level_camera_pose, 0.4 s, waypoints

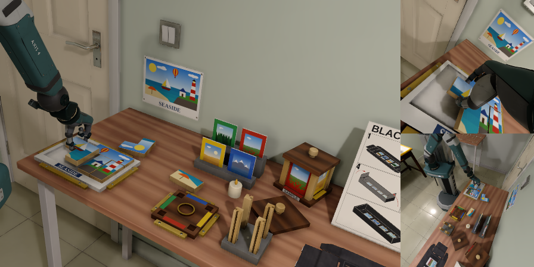R -314 609 985, -11 99 6, 50 0 87, 26, tips 15 18 124, 16 75 126, 6 45 63. Base. Camera 664, 5 48 88, 99 -11 0
R421652496489599506550500587026t500500500i500500500m500500500 B500500500

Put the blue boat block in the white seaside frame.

R421652496488599510552497585012t500513498i501486497 B499500500
